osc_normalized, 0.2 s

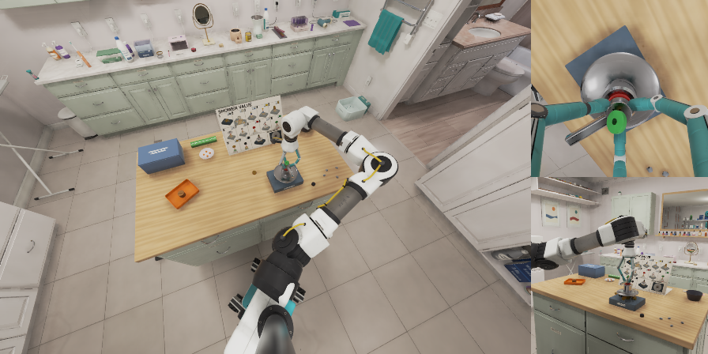R 250 -618 1040, -3 1 -100, -18 -98 0, 26, tips 0 -20 198, 17 10 199, -16 10 199. Base. Head -59 58. Camera 55 -71 1838, 27 -45 -85, -85 -52 0

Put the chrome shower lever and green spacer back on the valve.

[0.000, 0.000, -0.014, 0.000, 0.000, 0.000, 0.88, 0.000, 0.000, 0.000, 0.000, 0.000, 0.000, 0.000, 0.000, 0.000, 0.000, 0.000, 0.000, 0.000, 0.000]
